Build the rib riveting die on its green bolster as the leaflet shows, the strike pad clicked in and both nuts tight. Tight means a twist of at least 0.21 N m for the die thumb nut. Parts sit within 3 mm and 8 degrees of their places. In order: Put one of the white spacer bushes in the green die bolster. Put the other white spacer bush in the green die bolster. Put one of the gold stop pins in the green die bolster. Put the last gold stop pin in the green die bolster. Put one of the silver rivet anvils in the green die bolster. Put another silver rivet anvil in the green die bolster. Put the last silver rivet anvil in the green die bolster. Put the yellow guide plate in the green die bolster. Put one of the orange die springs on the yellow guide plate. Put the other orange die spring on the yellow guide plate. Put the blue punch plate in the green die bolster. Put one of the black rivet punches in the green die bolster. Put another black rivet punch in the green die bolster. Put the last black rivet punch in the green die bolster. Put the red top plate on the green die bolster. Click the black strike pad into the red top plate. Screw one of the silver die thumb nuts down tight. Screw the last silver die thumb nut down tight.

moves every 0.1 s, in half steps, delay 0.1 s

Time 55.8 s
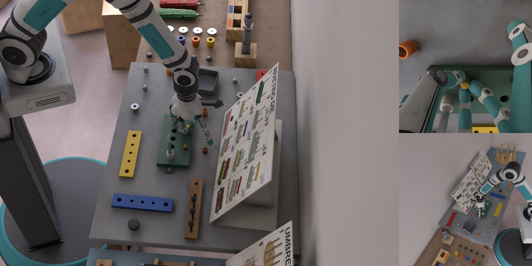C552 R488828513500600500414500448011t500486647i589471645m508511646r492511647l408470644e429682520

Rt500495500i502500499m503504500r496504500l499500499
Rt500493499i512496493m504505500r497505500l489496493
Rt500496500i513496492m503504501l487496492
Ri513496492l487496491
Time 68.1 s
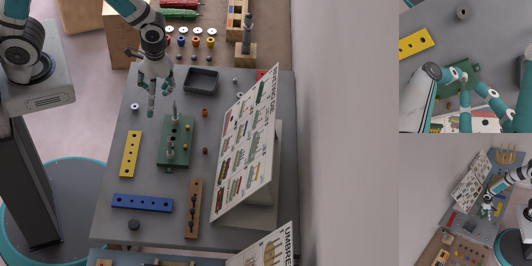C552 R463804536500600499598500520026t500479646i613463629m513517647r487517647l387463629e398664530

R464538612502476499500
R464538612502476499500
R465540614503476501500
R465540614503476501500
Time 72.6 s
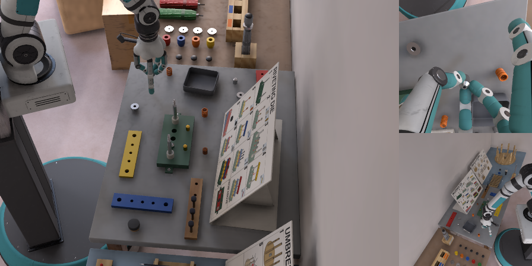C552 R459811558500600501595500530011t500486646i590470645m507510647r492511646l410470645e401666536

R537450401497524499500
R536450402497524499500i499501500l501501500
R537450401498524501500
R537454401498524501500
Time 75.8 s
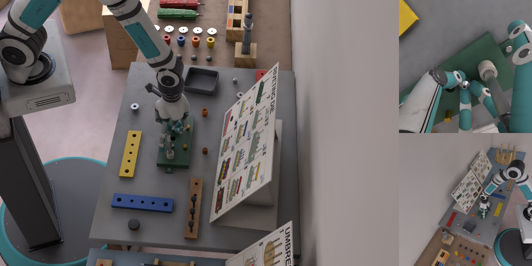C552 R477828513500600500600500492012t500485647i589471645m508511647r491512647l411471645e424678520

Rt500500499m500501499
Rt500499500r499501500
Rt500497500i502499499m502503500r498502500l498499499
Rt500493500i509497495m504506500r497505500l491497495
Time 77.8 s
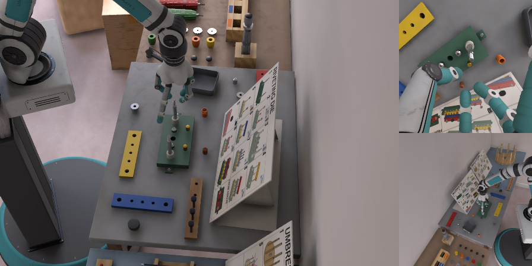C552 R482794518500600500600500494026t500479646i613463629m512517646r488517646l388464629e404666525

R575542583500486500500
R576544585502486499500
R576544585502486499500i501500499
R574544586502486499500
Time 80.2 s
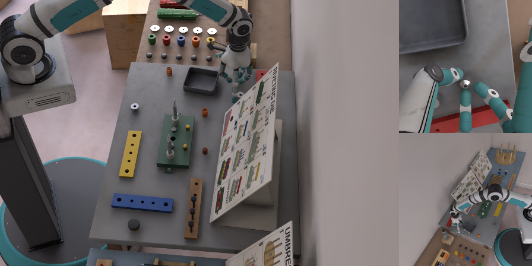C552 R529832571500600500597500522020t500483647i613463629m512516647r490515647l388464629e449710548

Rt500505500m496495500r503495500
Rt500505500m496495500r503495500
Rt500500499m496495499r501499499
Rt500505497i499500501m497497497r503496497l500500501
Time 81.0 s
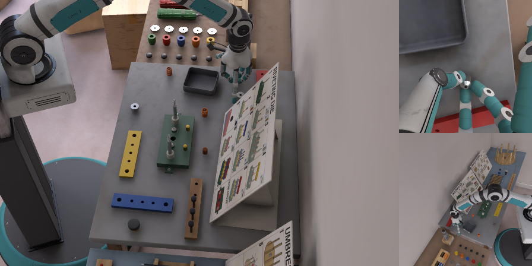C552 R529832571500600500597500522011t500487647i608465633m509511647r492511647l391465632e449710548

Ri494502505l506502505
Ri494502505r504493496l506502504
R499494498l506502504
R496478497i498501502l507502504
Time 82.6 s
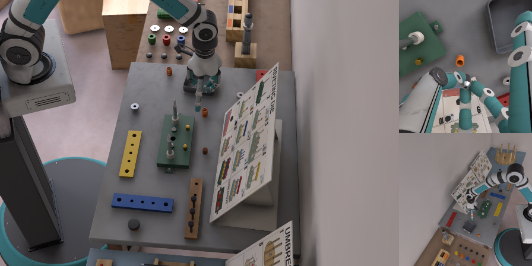C552 R498804532501600501600499505011t500487646i598468641m508511646r492511647l411471645e418674528

R430454414498512501500
R433466415499512503500
R435482419499512503500
R446516433498508501500
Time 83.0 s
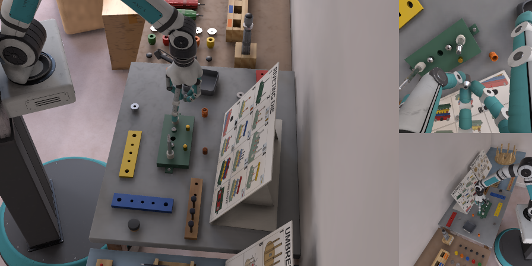C552 R483795514500600501600500496011t500487646i598468641m508511646r492511647l411471645e405667522

R460548451498506501500
R477572471
R491582487
R498586496
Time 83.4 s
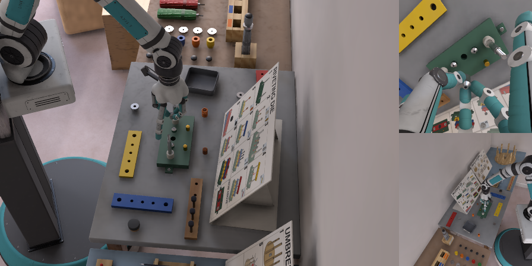C552 R476807505500600500600500492011t500487646i598468641m508511646r492511647l411471645e411670519

R497582499
R498564501
R498544501
R498522501
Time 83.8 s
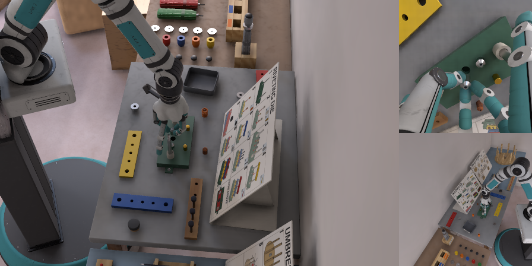C552 R476823505499600500600501492011t500487646i598468641m508511646r492511647l411471645e421676517

R497506499t500508496i501499499m496495497r504493496
hold
hold
R499500498
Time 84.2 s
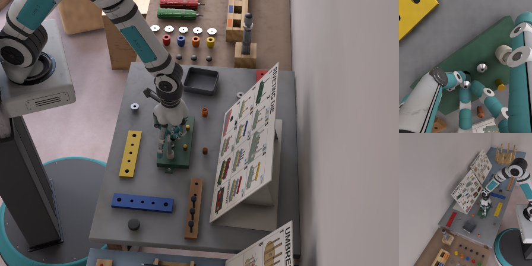C552 R476825505500600500600500492011t500487647i597468642m508511647r492511647l411471645e422677516

R499504498
R497508499
R497510499
R497510499
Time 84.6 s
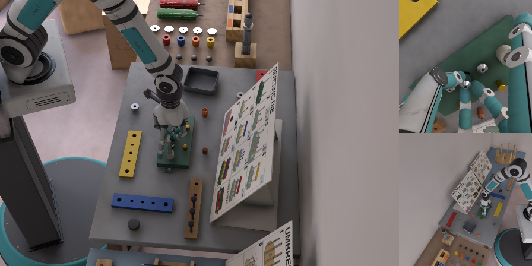C552 R476826504500600500600500492011t500487647i596468642m508511647r492511647l411471645e423678516

R497510499
hold
hold
hold
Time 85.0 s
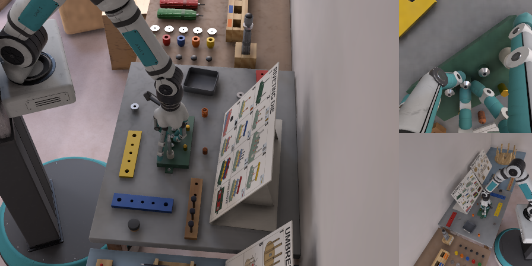C552 R476828504500600500600500492011t500487647i596468642m508511647r492511647l411471645e424678516

Rt500504498i502500499m498497498r502496498
R500498500t500499500i501500500m500499500r500499500
Rm500501500r500501500
Rm500501500r500501500
Rt500500499m501501500r499501500
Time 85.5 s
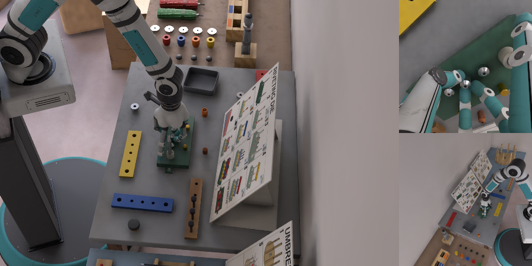C552 R476828504500600500600500492014t500485647i596469642m509512647r491512648l411471645e424679516

Rt500499500m501501500r499501500l498500499
Rt500495499i502499498m503504499r497504499l496499498
Rt500494500i509497493m503505500r496505499l488496493
Ri511496492l484495490
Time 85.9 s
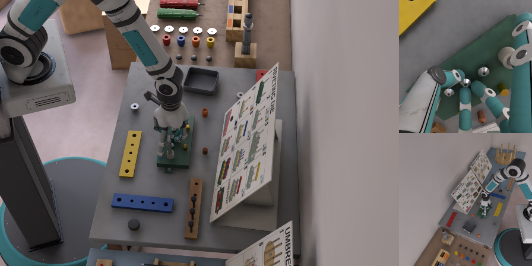C552 R476828504500600500600500492020t500482646i597468641m511514646r490514647l408470644e424678516

Ri512496491r498503500l485495490
Ri508497493l488496491
Ri505499496
R497488499i503499497l496498496
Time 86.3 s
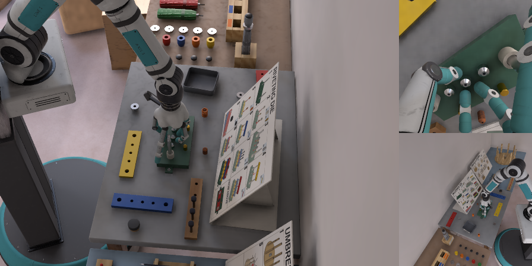C552 R476828504500600500600500492027t500479647i610464632m513518647r487518647l390465632e424678516

R497470499l498499498
R497442499
R498416501
R498400501
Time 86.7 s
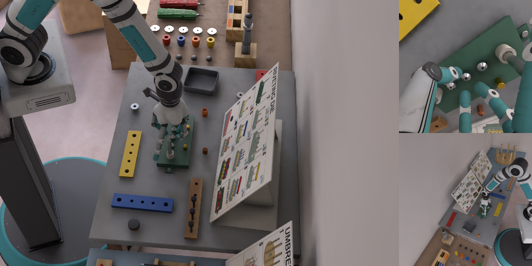C552 R476822504500600500600500492027t500478647i612463629m513518647r487518647l388463630e419675517

R498396501
R497412499
R499436498
R499464498
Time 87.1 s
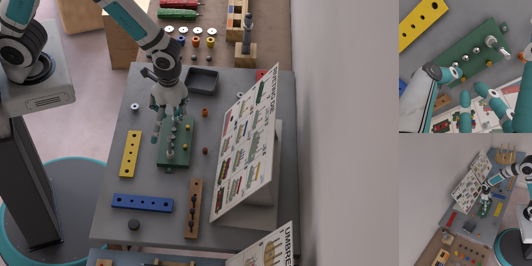C552 R476799505500600500600500492027t500478647i613463629m513518647r487518647l387463629e403666520

R500484500
hold
hold
hold
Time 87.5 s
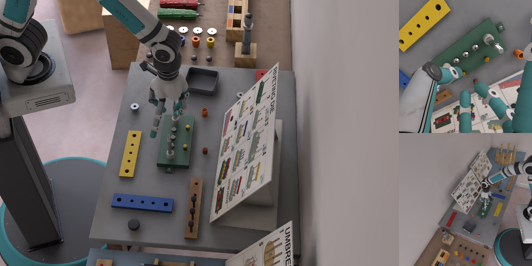C552 R476796505500600500600500492027t500478647i613463629m513518647r487518647l387463629e402666521

Rt500497501m502503501r499503501
Rt500480505m512516505r489516505
Rt500457506m525535506r474535506
Rt500445501m534547500r468544501
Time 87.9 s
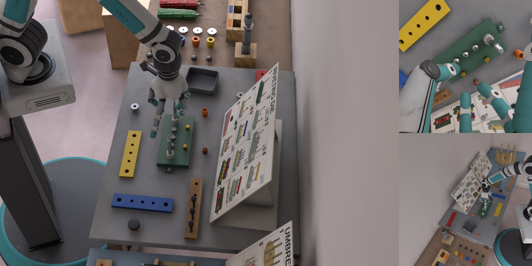C552 R476796505500600500600500492067t500457652i613463629m524533652r476533652l387463629e402666521

Rt500454495m527538496r473537496
Rt500473493m517524493r482524493
Rt500488496
hold
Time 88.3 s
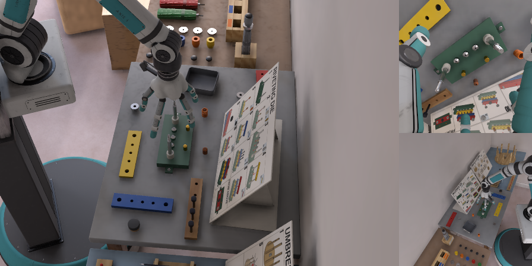C552 R476796505500600500600500492158t500411647i613463629m551571648r448570648l387463629e402666521

hold
hold
R495488498t500509500m499497500r502497500
R489480496t500512500m496494500r505494500
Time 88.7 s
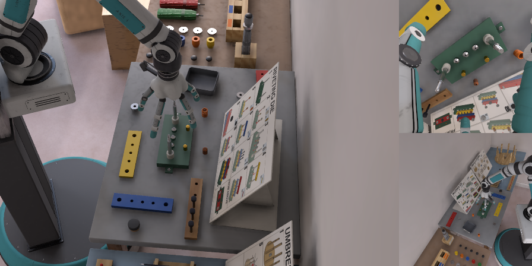C552 R476796505500600500600500492158t500412647i613463629m552572647r448571647l388463629e401666521

R480484492t500511500m495492500r506492500
R474494488t500508500m494492500r506492500
R471500488t500506500m494492500r506492500
R470504488t500505500m494492500r506492500
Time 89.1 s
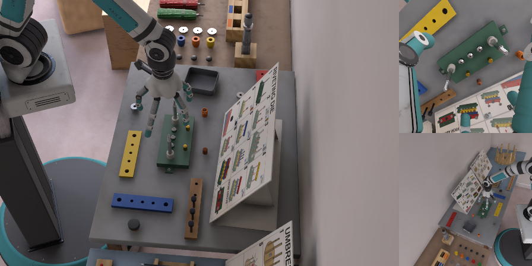C552 R472794503500600500600500492137t500424647i613463629m546563647r455562647l388463629e398664521

R470504488t500504500m494492500r507491500
R470506488t500505500m494492500r507491500
R470506488t500506500m494492500r507491500
R470504490t500507500m494492500r507491500
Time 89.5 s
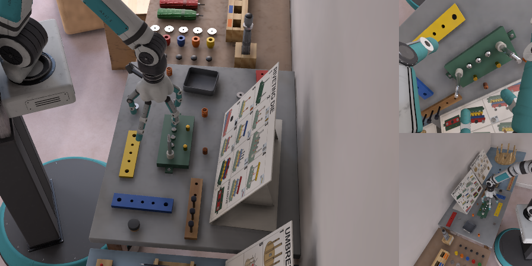C552 R465795500500600500600500492113t500432647i613463629m538552647r464550647l388463629e393663521

R470504490t500508500m494491500r507491500
R470506488t500508500m493491500r507491500
R470508488t500508499m493491499r507491499
R472508489t500508499m493491498r507490495
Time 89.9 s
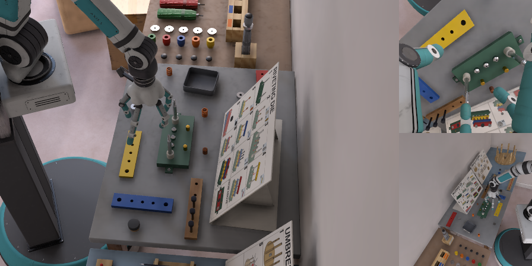C552 R459796498500600500600500492092t500441647i613463629m531543647r471541647l388463629e391663521

R472510489t500508500m493491495r507490492
R472510489t500509500m493491491r504494494
R472514489t500510499m496495494r503496494
R475516490t500511494m497496494
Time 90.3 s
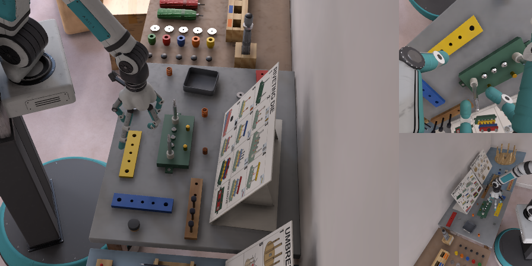C552 R453799496500600500600500492064t500453646i613463629m521530639r479530639l388463629e388662521

R476518492t500511491r501498497
R478520491t500506494
R479522493t500505494
R483524493t500502500i499500501m499498499r501498499
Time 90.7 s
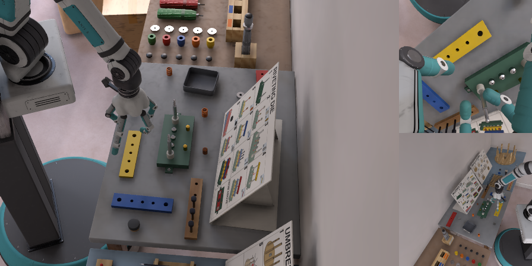C552 R448804494500600500600500492054t500464638i613463629m520528636r480528636l388463629e389662520

R484526495t500499501i500501500m500500499r500500499
R487528496t500501500i500501500m500499500
R489528496t500501498i500500499m501501500r499501500
R491528496
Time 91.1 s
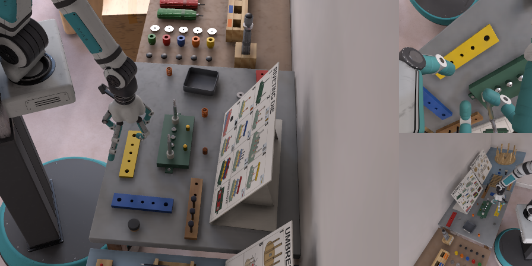C552 R445810493500600500600500492052t500465637i612464630m520527635r480527635l388463629e393664517

R492528497
R493530499t500500499i500500501
R495530498
R496530497i500500501
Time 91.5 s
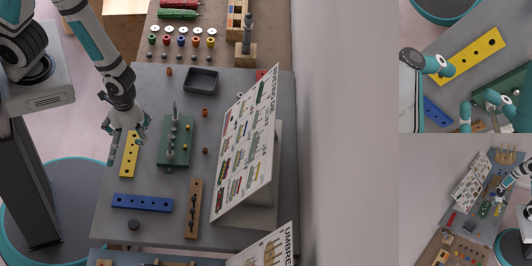C552 R444817493500600500600500492053t500466636i613463629m520528635r480528635l388463629e398666514

R499530498
R500530500
R498530501i501500499
R498530501
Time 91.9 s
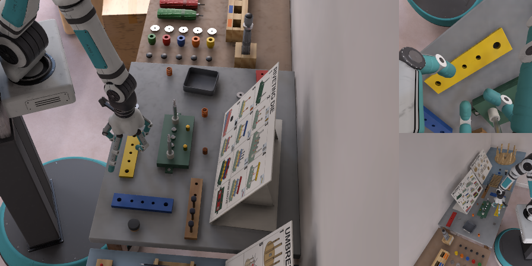C552 R444823493500600500600500492053t500466635i612464630m520528635r480528635l388463629e405668511

R500528500
R500526500i502499498
R497514499
hold
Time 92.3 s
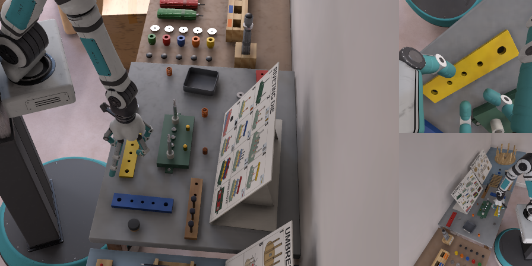C552 R444829493500600500600500492053t500466635i612464630m520528635r480528635l388463629e410671509

hold
R500500500
R500502500
R498516501
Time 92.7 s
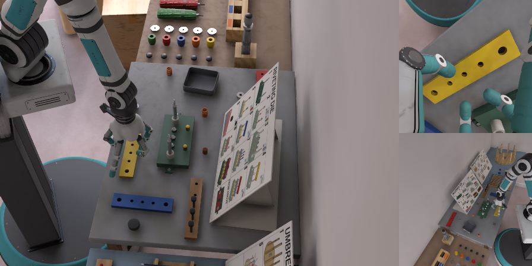C552 R444829493500600500600500492053t500466635i613463629m520528635r480528635l388463629e410671509

R498530501
R500534500
R498530501
R498526501
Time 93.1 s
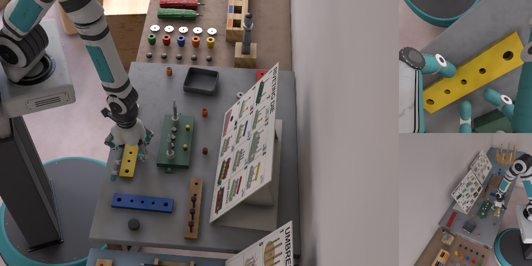C552 R444836493500600500600500492053t500466635i613463629m520528635r480528635l388463629e417676506

R498522501
R500514500
Rt500503498m497497498r503497498
Rt500505499m496495499r504495499
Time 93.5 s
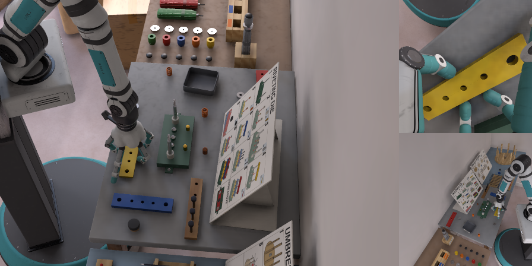C552 R444837493500600500600500492052t500466633i613463629m520528634r480527634l388463629e418677505

Rm496495499
R497508499t500499502m499499500r500500501
Rt500504500i498501501m498497498r502497498l502501502
Rt500509497i496501504m495493496r505493496l505502505
Rt500513495i493502506m493490494r507490494l506502505
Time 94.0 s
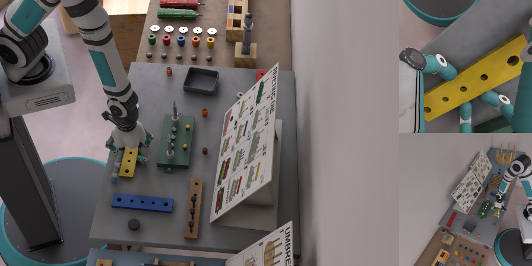C552 R444838493500600500600500492046t500468632i611464631m518525632r482525632l388464630e419677505

Ri493502506l506502505
Rt500512494r506489494l506502505
Ri494502505m496489495l506502505
Ri492503506r505489494
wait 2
R500498500i494502505m497489495r504488495l506502505
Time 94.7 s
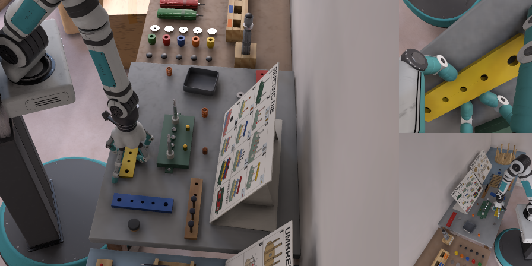C552 R444838493499600500600501492044t500469632i608465634m516525632r484525632l392465634e419677505

R500490500
R500482500i494502505l507502505
R500476500t500513493i494502505r503488493l506502505
R498472501
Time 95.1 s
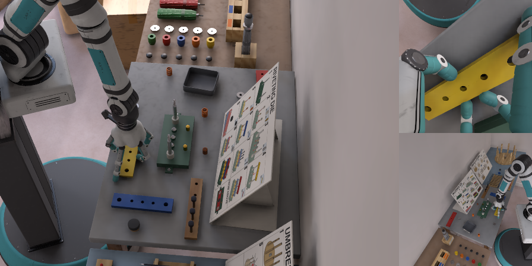C552 R444835493500600500600500492043t500469633i602467639m515524632r484524633l399467639e416675506

R497468499m498489494l504501502
R497454499
R500444500
R500438500r502488493l505502503
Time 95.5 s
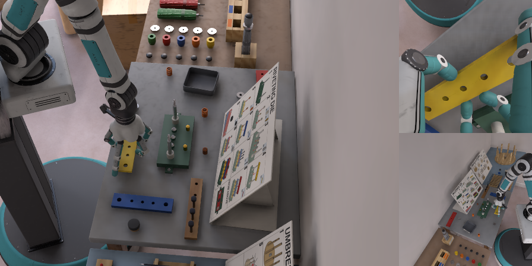C552 R444826493500600500600500492043t500469633i601467639m516524632r484524633l402468640e408670510

R501436502i498501501l506502504
R508436503
R519440506
R532446511i495502503m499488494r501487493l503502502
